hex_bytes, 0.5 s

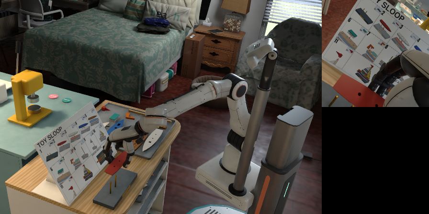R -104 919 1162, -5 100 -1, -93 -4 37, 45, tips 21 33 177, 34 99 178, 9 99 178, -14 60 80, -31 60 72. Base. Camera 1070, 4 48 88, 100 -9 0

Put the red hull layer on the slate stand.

96E7F19608F374E800C79800800800800800800800800800800800800800800800800800800
